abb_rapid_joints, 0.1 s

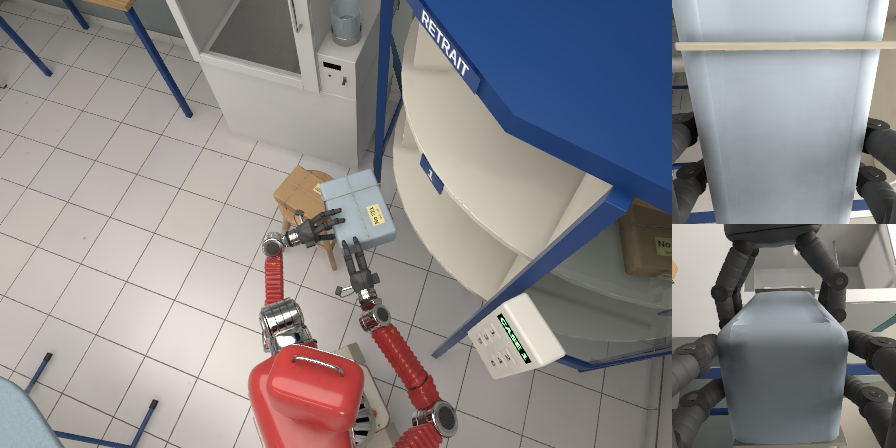R joints 64 -9 -84 98 2 -22 50, 343 399 899, 12 99 1, 0 -1 100, 83, tips 18 -51 147, 18 49 147, -18 49 147, -18 -51 146. L joints -1 2 73 133 -84 71 -50, 355 497 900, 99 -12 8, -8 -3 100, 84, tips 18 48 147, 18 -52 146, -18 -51 146, -18 49 146. Torso joints 271. Camera 169 -59 2206, 12 39 -91, 91 -41 -6
T_ROB_R: MoveAbsJ [64.0,-9.2,-84.2,97.7,2.4,-22.4,49.6], vmax, fine, tool0;
T_ROB_R: g_MoveTo 83.3;
T_ROB_R: Set_thumb [18.3,-50.6,146.5];
T_ROB_R: Set_index [18.4,48.7,146.6];
T_ROB_R: Set_middle [-18.4,48.8,146.6];
T_ROB_R: Set_ring [-18.4,-50.5,146.4];
T_ROB_L: MoveAbsJ [-1.4,2.5,73.1,133.4,-84.2,70.9,-50.3], vmax, fine, tool0;
T_ROB_L: g_MoveTo 83.8;
T_ROB_L: Set_thumb [18.3,47.7,146.6];
T_ROB_L: Set_index [18.4,-52.1,146.2];
T_ROB_L: Set_middle [-18.4,-50.9,146.0];
T_ROB_L: Set_ring [-18.4,48.6,146.4];
Set_torso [271.2];

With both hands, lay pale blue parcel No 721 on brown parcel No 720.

T_ROB_R: MoveAbsJ [64.3,-9.5,-83.5,98.9,3.3,-23.2,46.9], vmax, fine, tool0;
T_ROB_R: g_MoveTo 68.4;
T_ROB_R: Set_thumb [18.3,-21.5,142.7];
T_ROB_R: Set_index [18.4,5.4,136.8];
T_ROB_R: Set_middle [-18.4,5.4,137.2];
T_ROB_R: Set_ring [-18.4,-6.8,137.6];
T_ROB_L: MoveAbsJ [-1.6,2.8,73.5,134.1,-82.2,69.3,-50.0], vmax, fine, tool0;
T_ROB_L: g_MoveTo 68.7;
T_ROB_L: Set_thumb [18.4,22.2,143.5];
T_ROB_L: Set_index [18.4,-5.5,137.2];
T_ROB_L: Set_middle [-18.4,-5.5,137.1];
T_ROB_L: Set_ring [-18.4,6.5,137.5];
Set_torso [247.4];
